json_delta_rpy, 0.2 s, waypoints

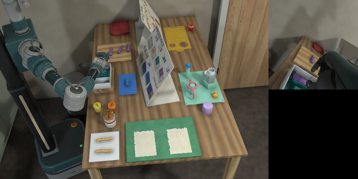R 419 -61 890, 14 37 -92, 34 85 39, 12, tips 15 28 124, 15 66 125, 6 43 73, -10 40 66, -21 39 60. Base. Camera 161 -1414 1995, 22 67 -71, 92 -39 -8

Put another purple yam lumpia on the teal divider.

{"arm": {"position": {"x": 3.7, "y": 6.1, "z": 14.6}, "rotation": {"roll": -0.7, "pitch": 1.3, "yaw": -6.0}, "grip": 0.17, "thumb": {"thumb_x": 0.0, "thumb_y": -2.6, "thumb_z": 0.0}, "index": {"index_x": 0.0, "index_y": 2.6, "index_z": 0.0}, "middle": {"middle_x": -0.1, "middle_y": 0.1, "middle_z": 0.4}, "ring": {"ring_x": 0.0, "ring_y": 0.0, "ring_z": 0.1}, "little": {"little_x": -0.4, "little_y": 0.2, "little_z": -0.4}}}
